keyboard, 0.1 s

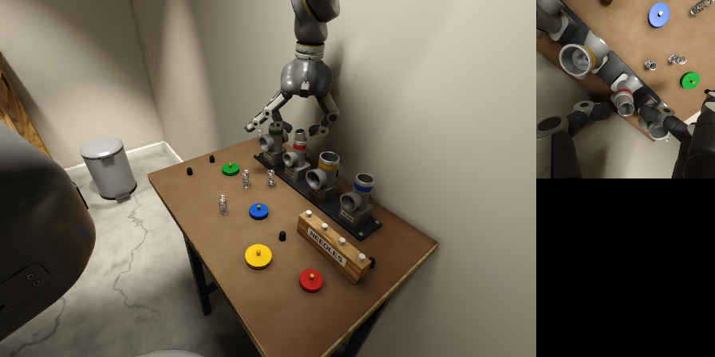R 90 313 601, 0 100 0, -98 0 20, 40, tips 0 -33 158, 30 123 158, 0 31 160, -30 118 163. Camera 458, 2 61 79, 100 -3 0

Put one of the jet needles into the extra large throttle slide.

> x5 thumb 0 5 0 index 0 -1 0 middle 0 -4 -1
